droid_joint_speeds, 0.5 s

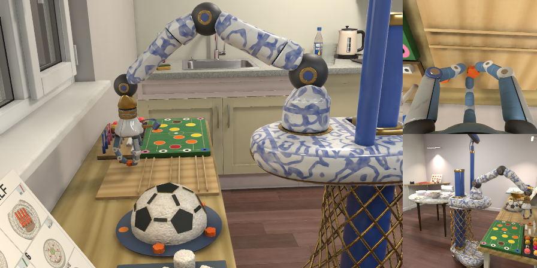R joints 16 57 11 78 -13 46 -64, 611 -94 44, 0 -1 -100, 46 89 -1, 24, tips 0 -18 145, 18 10 146, -19 10 146. Torso joints 577. Base. Camera 405 1156 536, -2 -95 -31, -100 3 -2

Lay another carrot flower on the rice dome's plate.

[-0.15, -0.27, 0.16, 0.37, -0.13, -0.07, -0.22, 0.94, 0.000, 0.000, 0.000, 0.000, 0.000, 0.000, 0.000, 0.000, 0.000, 0.000, 0.000, 0.000, 0.000]
